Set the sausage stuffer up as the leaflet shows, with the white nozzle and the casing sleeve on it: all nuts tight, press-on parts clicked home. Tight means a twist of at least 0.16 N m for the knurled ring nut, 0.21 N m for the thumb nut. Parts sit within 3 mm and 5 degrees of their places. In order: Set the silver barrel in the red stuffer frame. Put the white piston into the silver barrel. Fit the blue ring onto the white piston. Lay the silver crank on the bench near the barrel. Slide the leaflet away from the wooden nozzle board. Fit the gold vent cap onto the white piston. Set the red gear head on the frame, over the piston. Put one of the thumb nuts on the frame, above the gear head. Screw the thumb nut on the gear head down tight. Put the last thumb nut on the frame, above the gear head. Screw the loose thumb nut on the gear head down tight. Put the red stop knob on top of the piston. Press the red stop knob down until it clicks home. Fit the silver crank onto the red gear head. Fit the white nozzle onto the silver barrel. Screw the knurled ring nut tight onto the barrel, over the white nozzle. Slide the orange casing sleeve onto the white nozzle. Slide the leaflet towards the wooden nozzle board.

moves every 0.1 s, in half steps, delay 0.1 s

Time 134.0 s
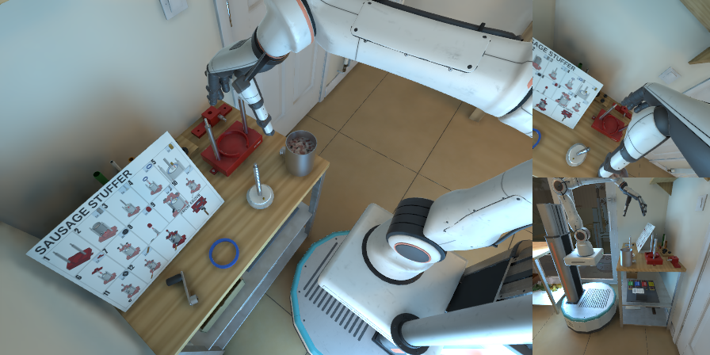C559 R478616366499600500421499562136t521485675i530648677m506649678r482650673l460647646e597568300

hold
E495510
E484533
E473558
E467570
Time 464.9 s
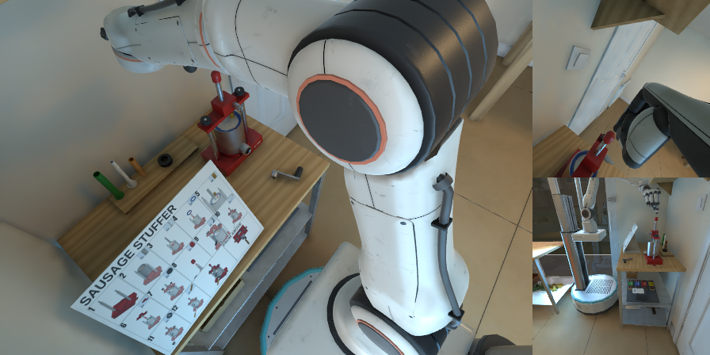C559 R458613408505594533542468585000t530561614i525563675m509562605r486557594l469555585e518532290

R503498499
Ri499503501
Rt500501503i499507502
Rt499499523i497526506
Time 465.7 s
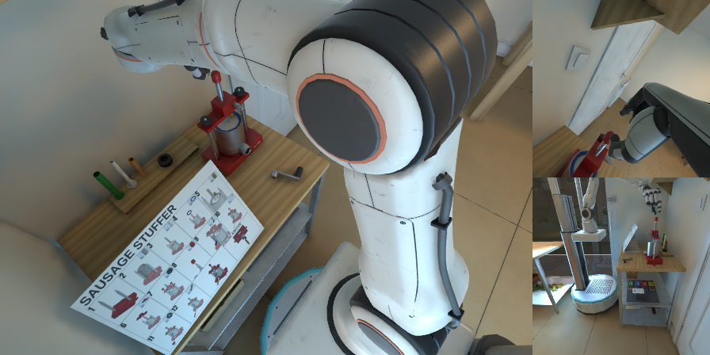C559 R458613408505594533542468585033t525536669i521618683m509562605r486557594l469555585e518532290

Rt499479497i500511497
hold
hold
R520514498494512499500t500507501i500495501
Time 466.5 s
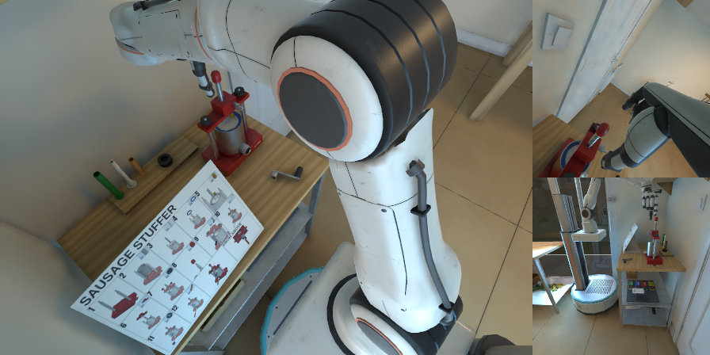C559 R465620407510597522556476580081t522498677i521638678m509562605r486557594l469556585e515534295

R579568491468550495500t500512500i500490500
R580572489468550495500t500512500i500488500
R580574489468550495500t500511500i500489500
R576580489468548495500t500510500i500489500
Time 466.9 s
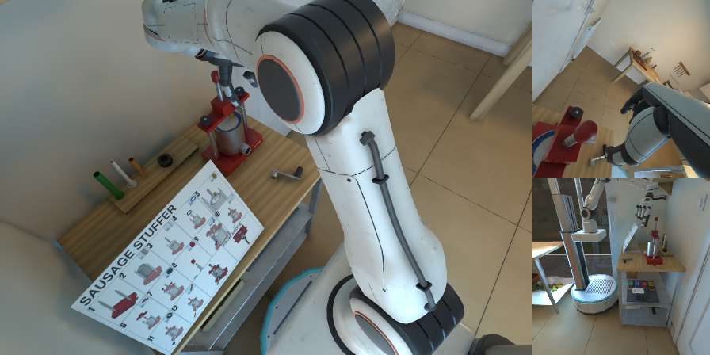C559 R482635403515599495581491558057t522513677i521621678m509562605r486557594l469556585e511542307

R569588489471546497500t500509500i500488500
R560594489472544500500t500509500i500488500
R555594488474540501500t500509500i500488500
R554596487476538502500t500509500i500489500
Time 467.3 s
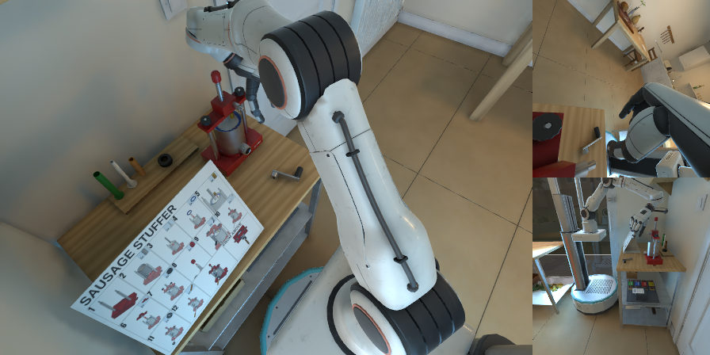C559 R497656399508593465597500524035t522527677i522604678m509562605r486557594l469556585e510555324

R555596486477540503500t500510500i500494500
R555596486477540503500t500504500i500495500
R555596486477540500500t500504500
R556600484476540502500t500502499i500495499r500500499l501500499
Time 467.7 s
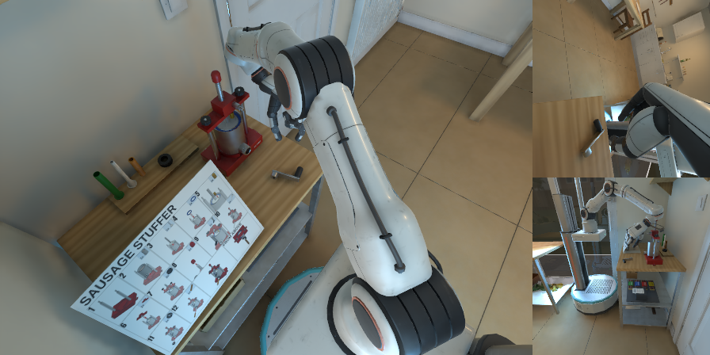C559 R508677396494586449600503493022t522536677i522596678m509562605r486557594l469556585e514572338

R551592484477538503500t500507498i500492498m500500497r500501497l501500497
R543574486483530502500t499501500i499500500m500501500r500501500l501500500
R529554489487522502500m500500501r500500501l500500501
R516528493495512501500t500498501
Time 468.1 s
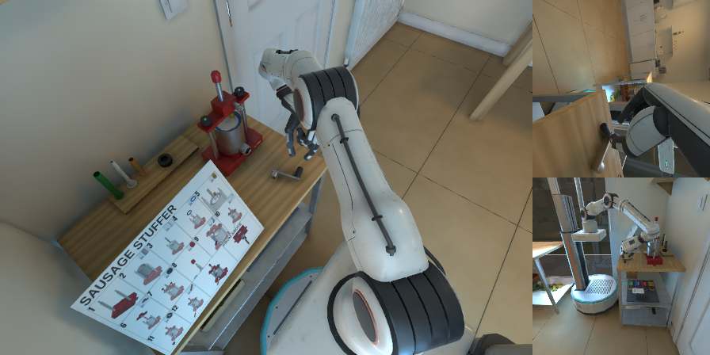C559 R517695393479577439595501468016t521540676i522592678m509562604r486558593l470556584e522593349

Ri500501500
hold
hold
hold
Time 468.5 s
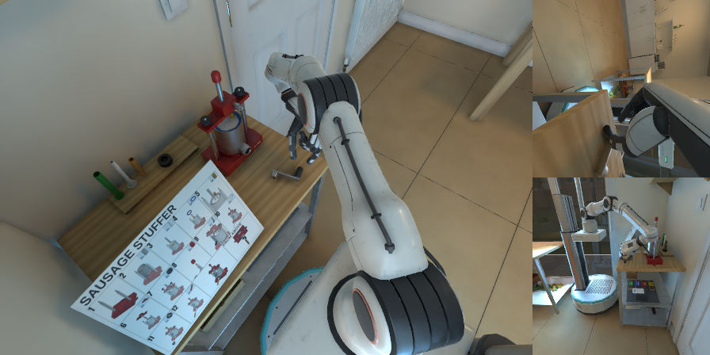C559 R519697392476575439594501465018t521538677i522594678m509562605r486557594l470556585e524597351

hold
hold
R498498499
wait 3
R499510486499502502500
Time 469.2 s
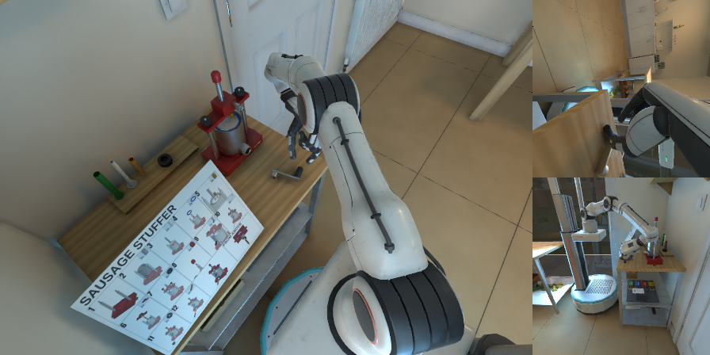C559 R518697393476575439594501465018t521538677i522594678m509562605r486557594l470556585e524598351

R497524473498502503500
R495534465498502503500
R492536463499502502500
R491530467
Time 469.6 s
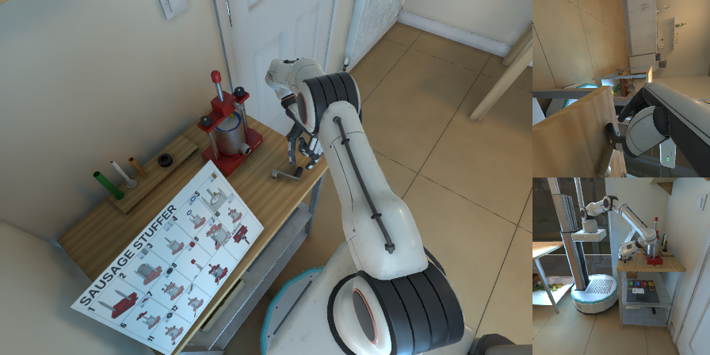C559 R518701389474574438593502464018t521538677i522594678m509562605r486557594l470556585e524597351

R493518477502502501500
R495508488
hold
hold
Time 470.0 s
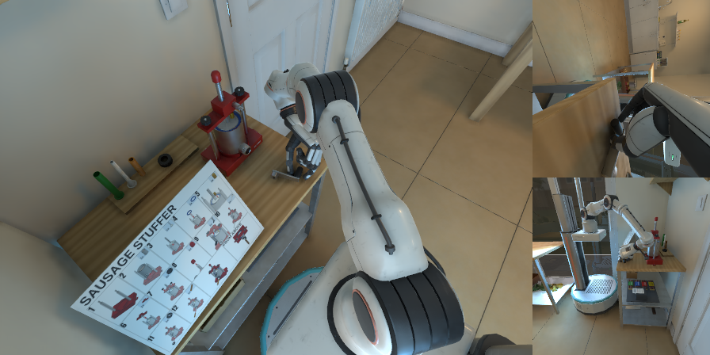C559 R516707383473574438593503462018t521538677i522594678m509562605r486557594l470556585e523596350

R499500497
R499504497m499500500
R499508497
R501498498
Ri501500500
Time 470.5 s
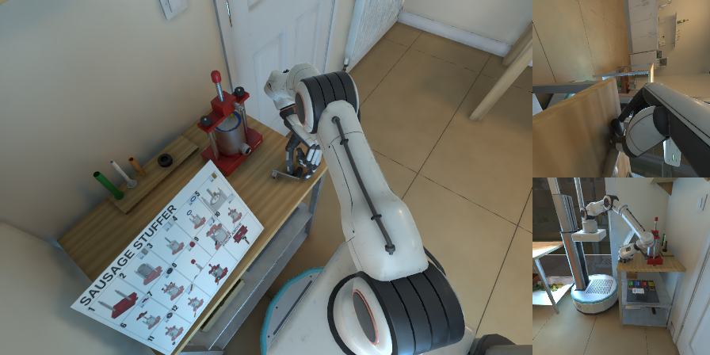C559 R516707383473574438593502462018t521538677i521594678m508562605r486557594l470556585e523596350

R499498497
Ri501501500m499500500
hold
hold
Rt500503500i500498500
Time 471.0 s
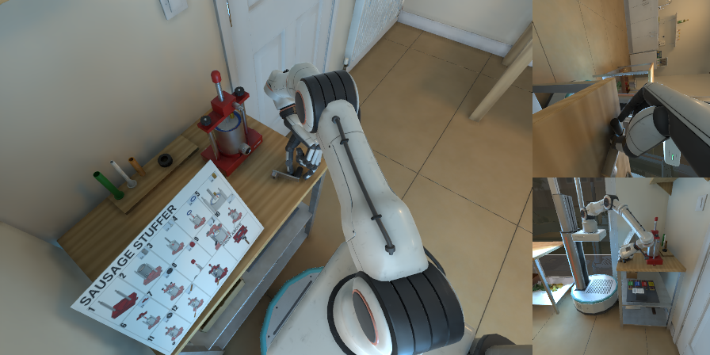C559 R516707383473574438593502462019t521538677i523595678m508562606r486557594l470556585e523595350

R501500498t500505500i501496500m499500500
Rt500505500
Rt500504500i502495500
Rt500504500m499500500
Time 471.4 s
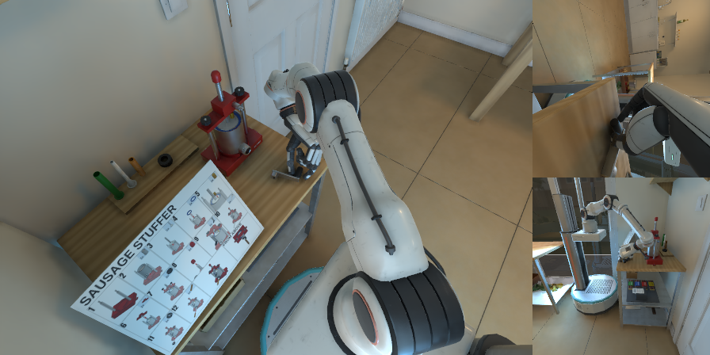C559 R516707383473574438593502462013t522543677i523594678m507562605r486557594l470556585e523595350

Rt500504500i502495500
Rt500499500i502494499
Ri502493499m499500500
Ri502492499
R500504500501498503500m499501500
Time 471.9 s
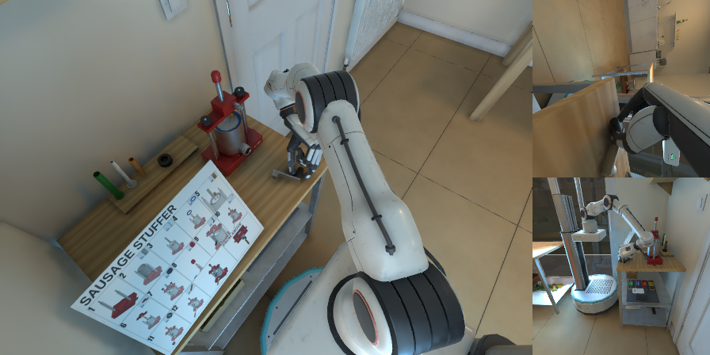C559 R516706383473574438593502462012t522544677i524593679m506561605r486557594l470556585e523595350

Ri502492499m498501501
Ri503492499
R497504501i503491499
Rm499500501
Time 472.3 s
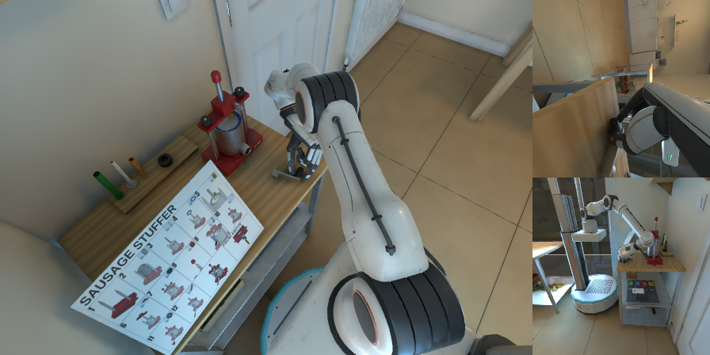C559 R516706383473573438593502463012t522544677i525592680m504562605r486557594l470556585e523596350

Ri503490499m498500500
Ri503489498
Ri503488498m498501500
Ri503488498
Ri503489498m498501501
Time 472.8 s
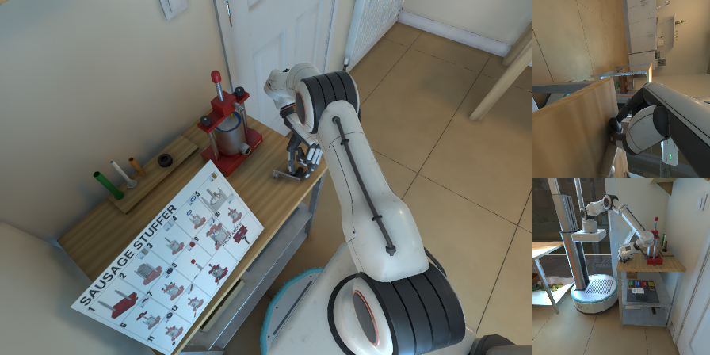C559 R516706383474573437593501462010t522544677i528589680m502561605r486557594l470556585e523596350

Ri503488498
Ri502489498m499500501
Ri502489498
Rt500504499i501490496
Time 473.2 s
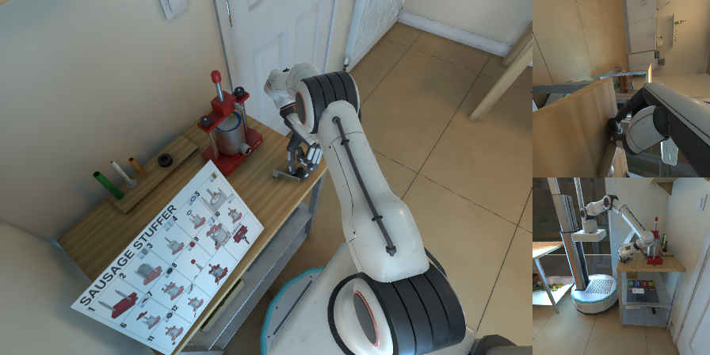C559 R516705383474573437593501462008t522544677i530585681m501562605r486557594l470556585e523596350

Rt501512497i503483494m500500497r500500497l501500497
Rt502521494i503476491m501499495r500500496l501500496
Rt502526492i500473489m503499495r500500496
Rm503499495r500500496l501501496
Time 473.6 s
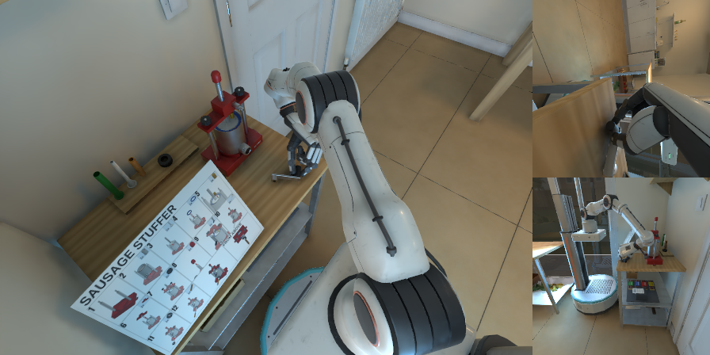C559 R516704383474574438593501462002t518544676i538574677m502561602r486557591l470556582e523595350

Ri491485494m503500495r500500496
R496514500i491487495m502500495r500501496l501501497
R496504500i491488495m502500496r500501496l500501497
R496488495t513524493i492487494m502500496r500501496l500501497
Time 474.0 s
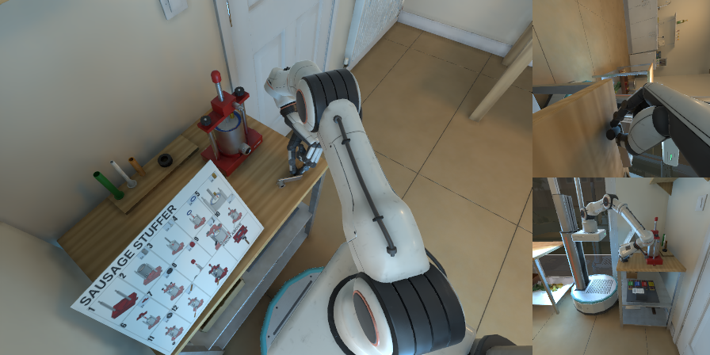C559 R516705384473574439593502463000t510547675i535570676m506561595r486558586l470557578e523594350

R500466493t513523493i494483492m502501496r500501496l500501497
R501454498t512520494i495478489r500501496l500501497
R502468501500500500500m501502498
R501488498i491481490m500502498r499502498l500501498
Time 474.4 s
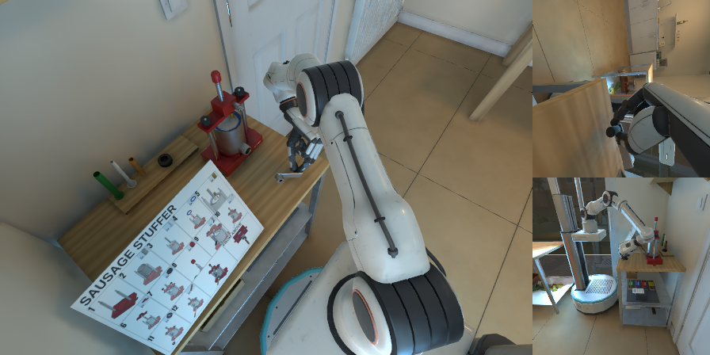C559 R516699383473574439593503463000t511550674i539571677m508562591r486559581l469559573e523590349

Rt512520494i488486493m500502498
hold
Ri498477490m501500500r500501499
Rt509518495i502481492m501500500
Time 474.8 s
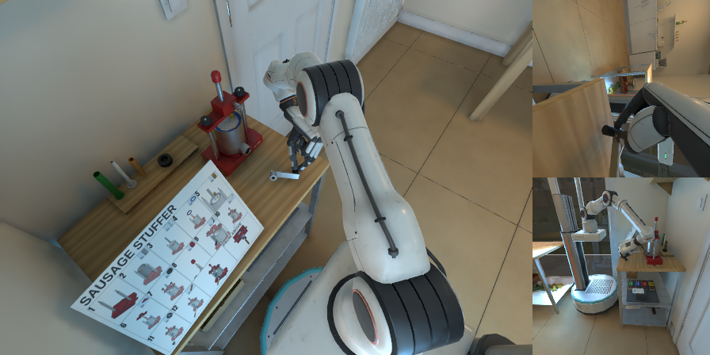C559 R516698383473574438593503463000t516556673i526569675m508564589r486560580l469559572e523589349

hold
Rt505495503i497508503m500498516r500496515l501496513
Rt503498503i493506503
Rt503500502r500498511
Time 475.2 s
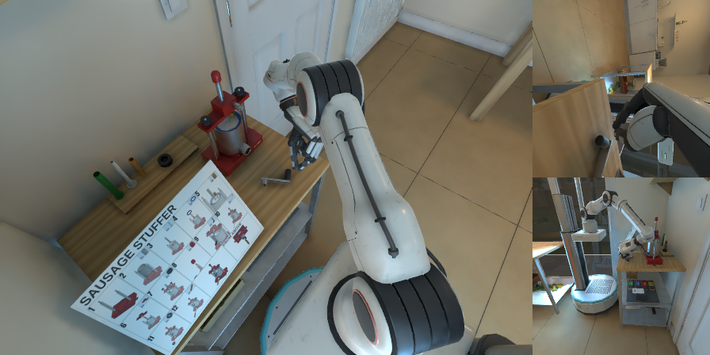C559 R516698383473574438593503463000t519555675i527571677m509561599r486557588l469556579e523589349

Rt501504501
R497500498t501499500i500505500
R483504497500502500500t501493500i499512500
R469506498500506500500t501487500i498516500
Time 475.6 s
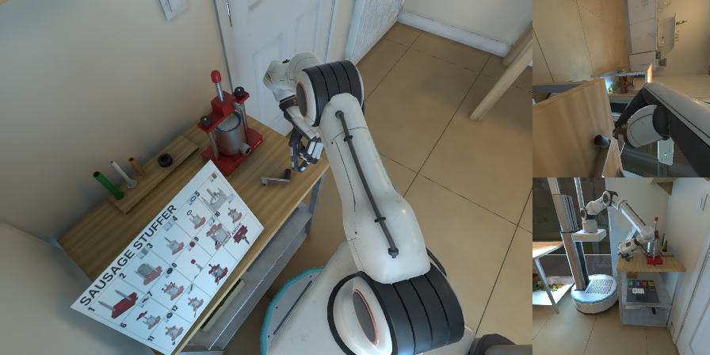C559 R515698383473574438593503463000t521555677i523576678m509562605r486557594l470555585e523589349

R462508498501506498500t500485500i498516500
R465508500503504499500
R479504500502504501500
hold
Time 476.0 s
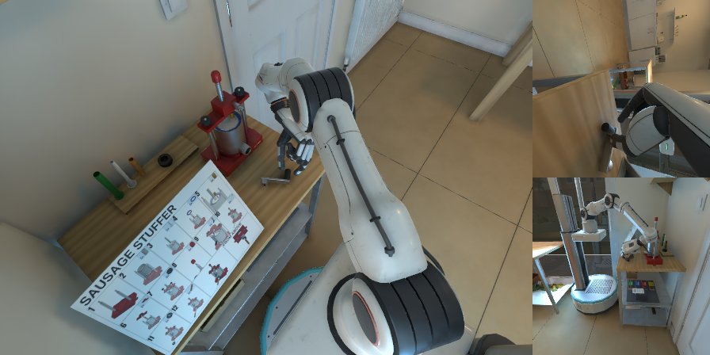C559 R507700384472574440591502459018t521539677i522594678m509562605r486557594l470555585e520593349

hold
hold
R499500497
hold
hold
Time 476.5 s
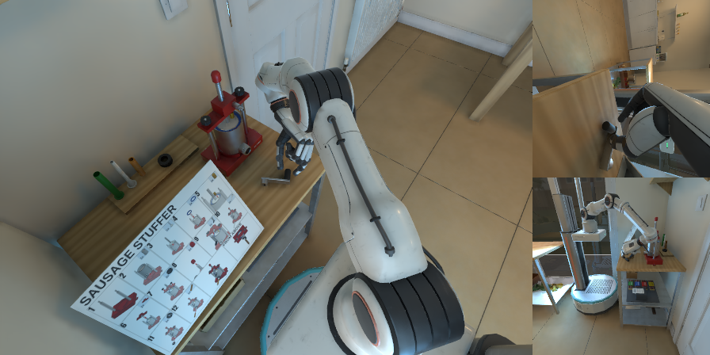C559 R507701384471574440591503459019t521538677i521594678m509562605r486557594l470555585e520593349

hold
R500510496
R498522492
R498526492500498500500
R501522494
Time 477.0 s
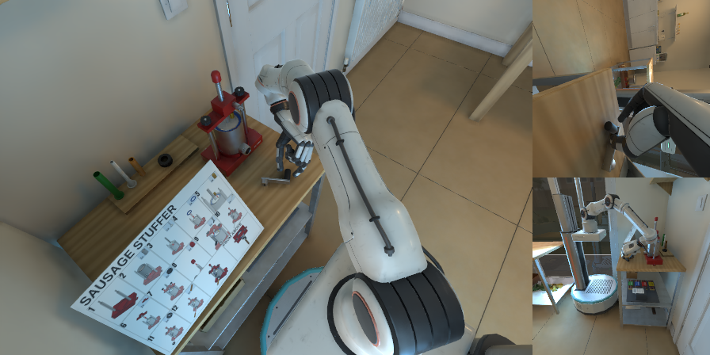C559 R507703383471574440591502459019t521538677i521594678m509562605r486557594l470555585e519595349

R511512493
R521502492
R527498493
R527498493
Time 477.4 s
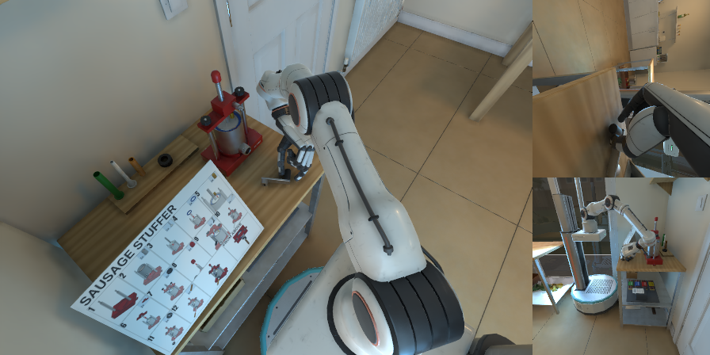C559 R508706382471574439591503459019t521538677i521594678m509562605r486557594l470555585e520595350

R527498493
R525498494
R515498495
hold
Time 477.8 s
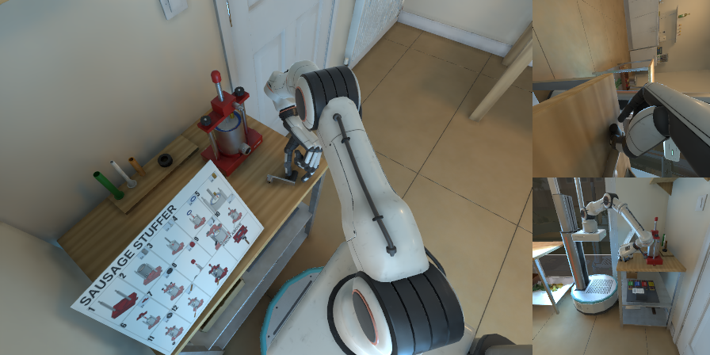C559 R515707381471574440591503459020t521538677i521594678m509562605r486557594l470555585e523592350

hold
hold
R498498499498498499500
R493498500497494501500
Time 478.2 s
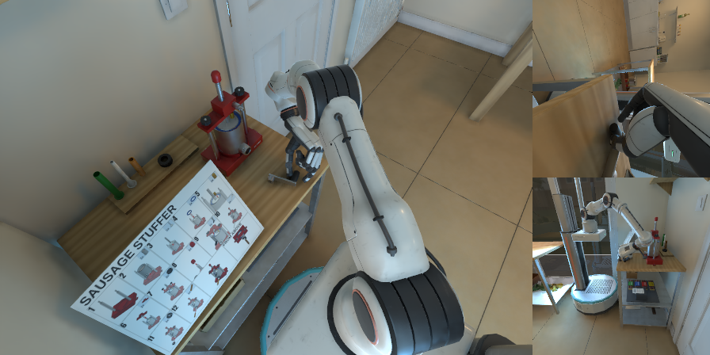C559 R515706381471574440591503459019t521538677i521594678m509562605r486557594l470555585e523592350

R488500500497490501500
R491502499497490501500
R494504499
R498504499500498500500
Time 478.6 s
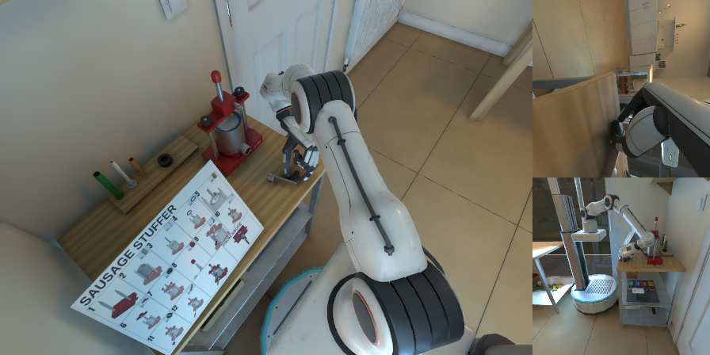C559 R513707381475573436594502465019t521538677i521594678m509562605r486557594l470555585e521595350

R501504498
R501498498
Ri500501500
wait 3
Ri500501500
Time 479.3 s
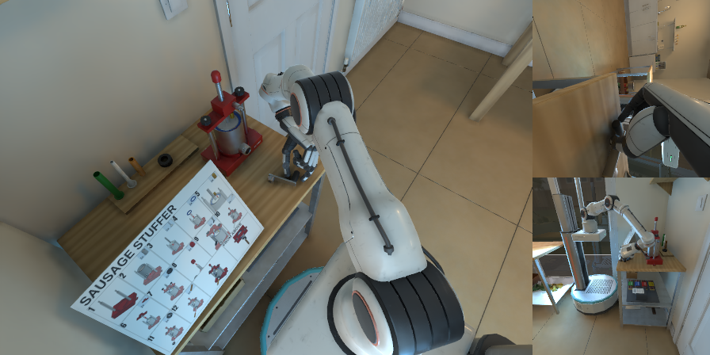C559 R513707381475573436594502466019t521538677i521594678m509562605r486557594l470555585e520596350

Rt500502500i500498500
Rt500505500i500495500
Rt500505500
Rt500505500i500494500
Rt500504500i500494500
Rt500504500i501494500
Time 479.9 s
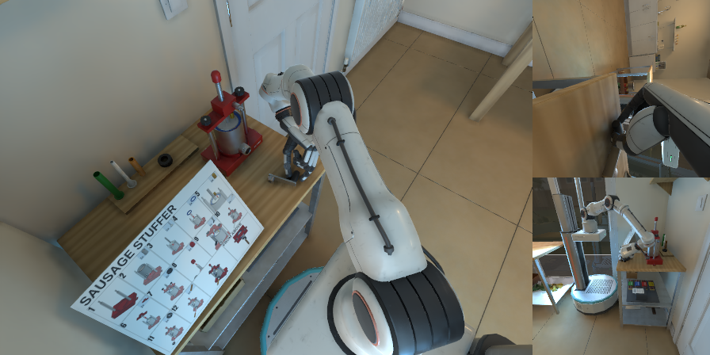C559 R513707381475573436594502466011t521543677i522590678m509562605r486557594l470555585e520596350

R499498497t500504500i501493500
Rt500499500i501495500
Rt501508498i502490497m500500499r500500499l501500499
Rt501518494i503482493m500500496r500500496l501500496
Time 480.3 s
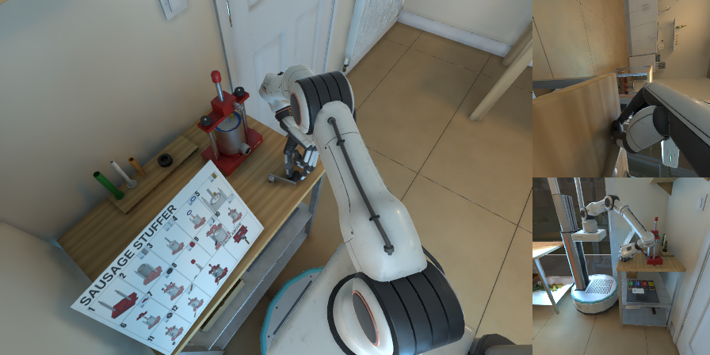C559 R513707381475573436594502466007t521546677i522586679m509562605r486557594l470555585e520596350

Rt502527491i504476490m500500495
Rt502523493i504479492m500500495r500500496l501501496
Rt501515496i502486495m500500496r500500496l501501496
Rt501512496i502489496m500500496r500500496
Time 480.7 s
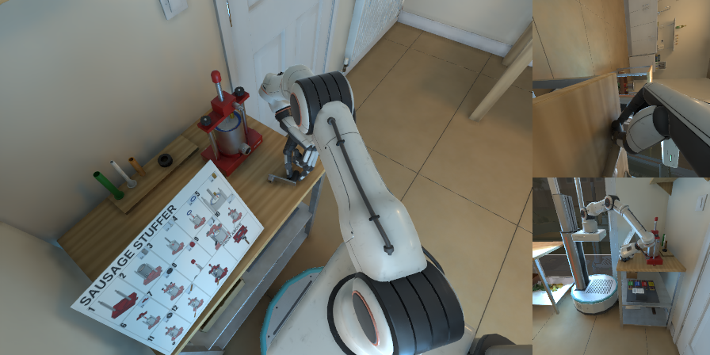C559 R513707381475573436594502466005t521547676i522583678m509562601r486557590l470556581e520596350

Rt502515495i502486495m500500496r500501496l500501497
Rt501511497i501489497m500500496r500501496l500501497
Rm500500496r500501496l500501497
Ri502489497m500500496r499501496l500501497
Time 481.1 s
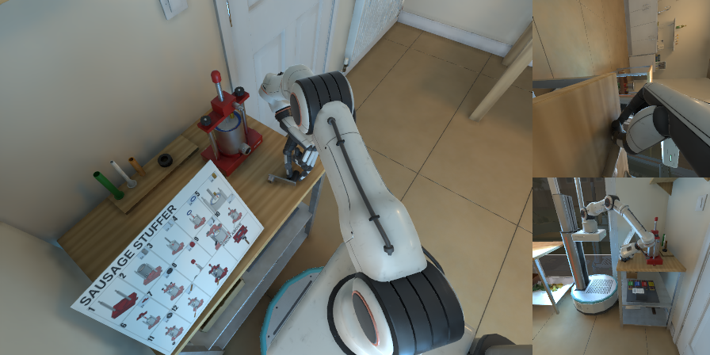C559 R513707381475573436594502466006t522547676i522584678m509562595r486557584l470557576e520596350

Rm500500496
Rm500501497r499502498l500501498
R501492498t501514496i502487495l500501499
R501486498t501516495i502484494r500502499
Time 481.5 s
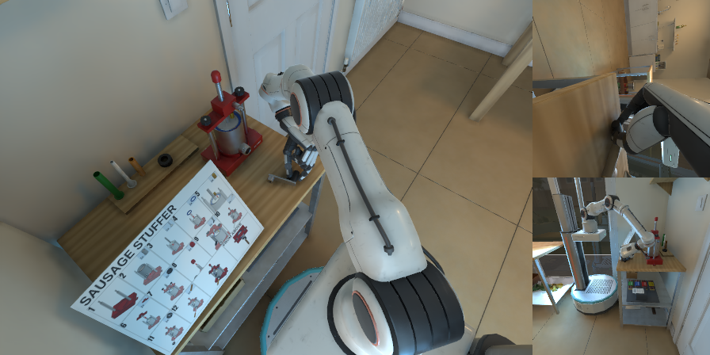C559 R513707381475573436594502466006t522546676i523584678m510563590r486558581l469559573e520596350

R501476498t501511497i501490497m500501499r500502499
R501472498
R501466498
R501464498t500514496i502487496
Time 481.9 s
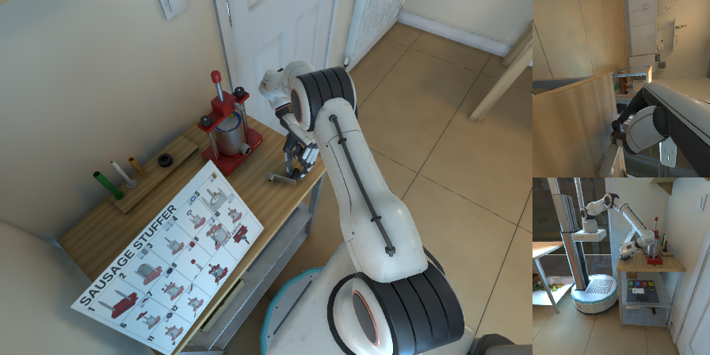C559 R513703381475573436594502466007t522546676i522584678m510564589r486561580l469559572e521592349

R501476498t500517495i502485495
R499490497t501519494i503482494
R499498497t501521493i504480493
Rt501523492i504477491
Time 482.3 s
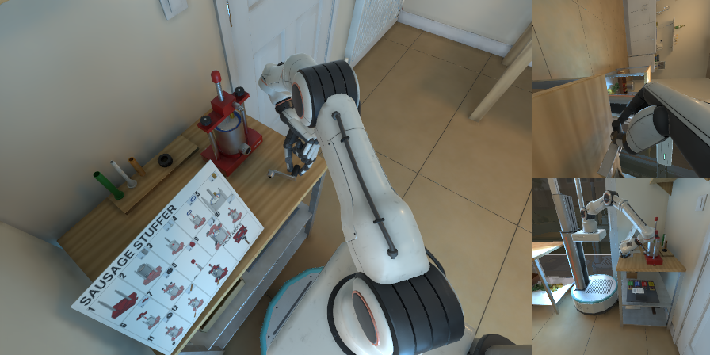C559 R513698381475573436594502466006t523547676i522584678m510565589r486561579l469559572e521589348

R501496498t501524492i504476491
R505480496502488501500
R511462493504474500500
R523450488505458499500
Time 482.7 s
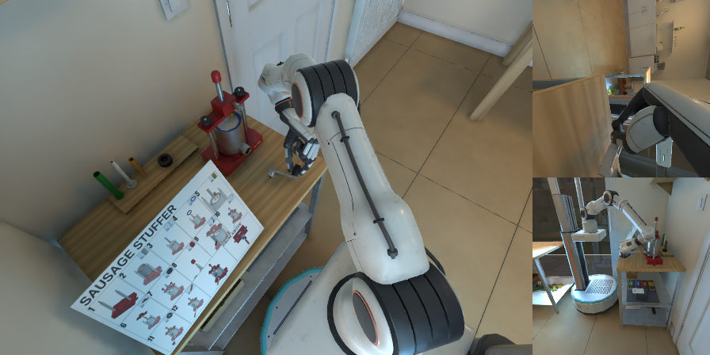C559 R514698381476573436594502467006t523547676i523583678m510565589r486561579l469559572e520587348

R533446487504444498500
R539448488498438496500
R542456492493436496500
R539464497488436493500
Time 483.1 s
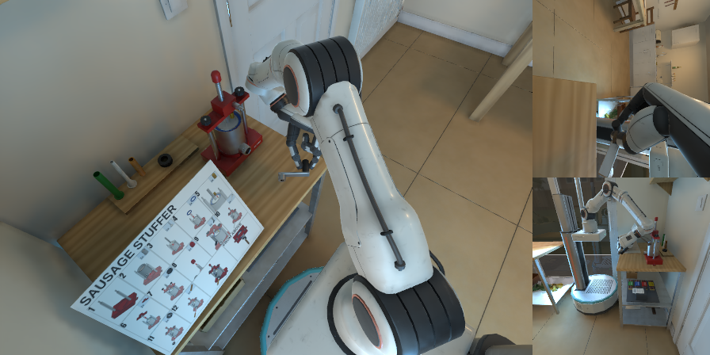C559 R522687379503574433600502506006t523547676i523583678m510565589r486561579l469559572e517572340

R537464501484436491500
R533468503482438492500
R534468506480438491500
R526470511478440487500
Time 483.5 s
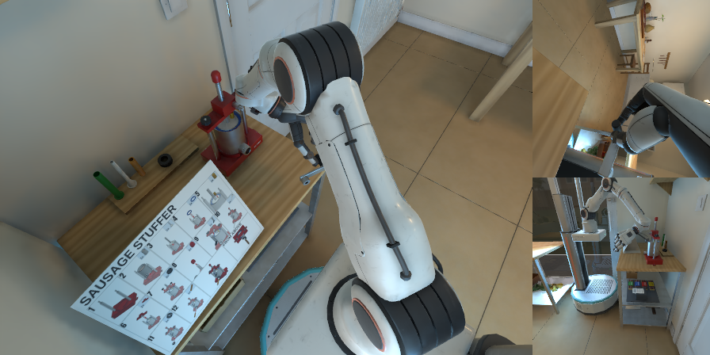C559 R532679379537566435587501550006t523547676i523583678m510565589r486561579l469559572e514563332

R520472517476442486500
R515474518473442482500
R512474519473444482500
R507476520473446482500
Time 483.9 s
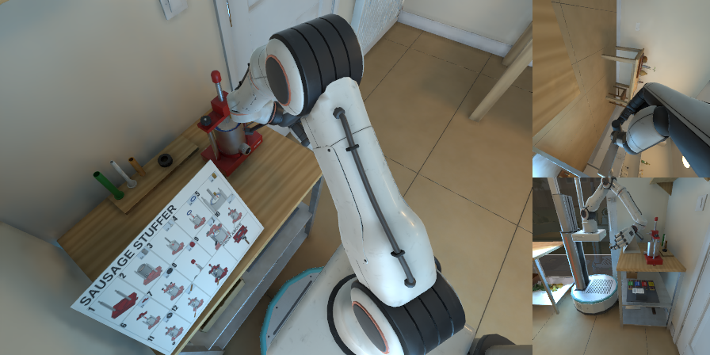C559 R538672383569550448557506582006t523547676i523583678m510565589r486561579l469559572e511558327

R501476522473448479500
R496478523472448477500
R491478523470448476500
R485480521470448476500
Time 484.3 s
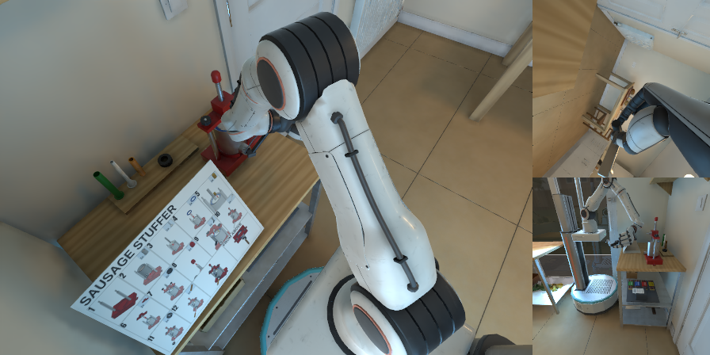C559 R540667389590531469527517595006t523547676i523583678m510565589r486561579l469559572e509555323

R482482522471450474500
R476484521474452473500
R470486520472450472500
R465488517470450471500
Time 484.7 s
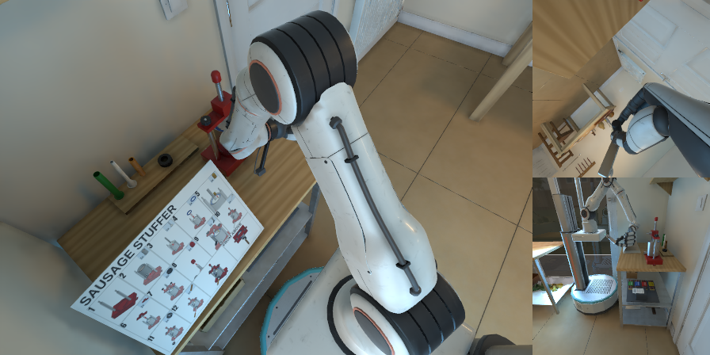C559 R536661397600506506492538592006t523547676i523583678m510565589r486561580l469559572e507553320

R463490516471454469500
R459494511474454469500
R454496508474452469500
R452498502475454467500
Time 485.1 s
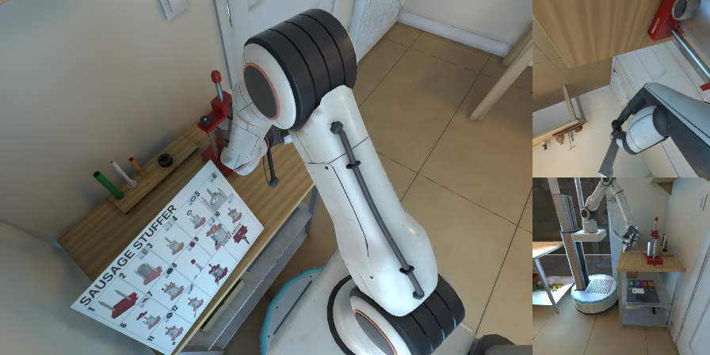C559 R527659403590488542473560575006t523547676i523583678m510565589r486561579l469559572e506551316

R449502500475452464500
R445506496475452464500
R445508491476454465500
R445512484478454466500
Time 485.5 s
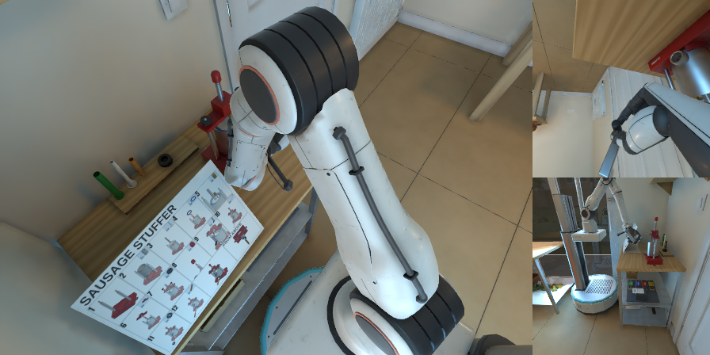C559 R514659405564479573469581551006t523547676i523583678m510565589r486561579l469559572e506548312

R445514479479454465500
R446518473480454463500
R449522468480454463500
R450526462478454462500
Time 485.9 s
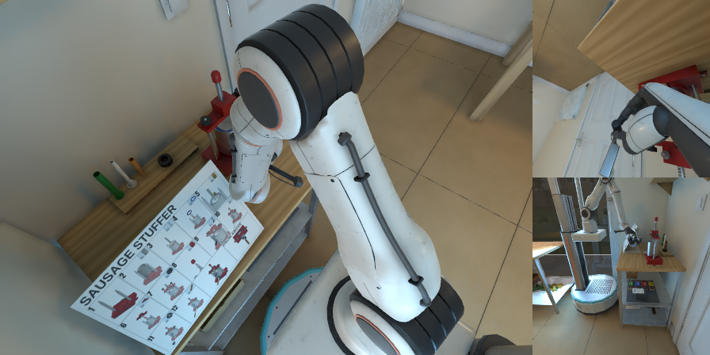C559 R501662402534478592478593530006t522547676i523583678m510565589r486561579l469559572e506546309

R454526459480456463500
R464524463483460469500
R476518470487470479500
R488508484493484489500
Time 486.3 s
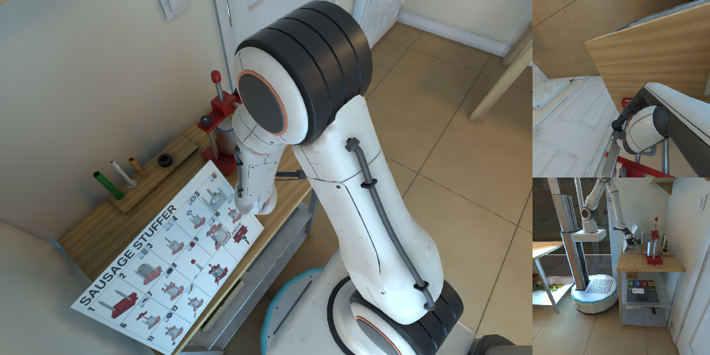C559 R487669394492490599501600510006t521547676i523584678m510565589r486561579l469559572e507543306

R496502495
R502498501498500499500
R503498499
hold
